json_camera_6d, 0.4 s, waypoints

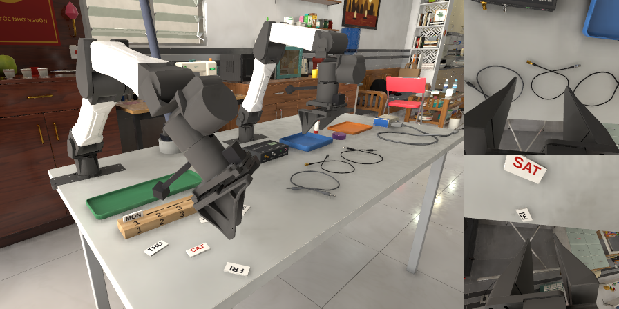R -1 119 471, 59 80 11, 28 -33 90, 36. L 250 -81 877, 4 94 33, 82 -22 52, 75. Camera 1114, -1 -94 -33
{"right": {"position": [-0.001, 0.119, 0.471], "rotation": [-0.757, 0.504, 0.416, 0.276, -0.330, 0.902], "gripper": 0.036}, "left": {"position": [0.250, -0.081, 0.877], "rotation": [-0.564, -0.256, 0.785, 0.825, -0.215, 0.522], "gripper": 0.075}}

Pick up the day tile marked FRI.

{"right": {"position": [-0.013, 0.151, 0.456], "rotation": [-0.749, 0.503, 0.431, 0.293, -0.331, 0.897], "gripper": 0.036}, "left": {"position": [0.250, -0.081, 0.877], "rotation": [-0.564, -0.257, 0.785, 0.825, -0.215, 0.522], "gripper": 0.075}}
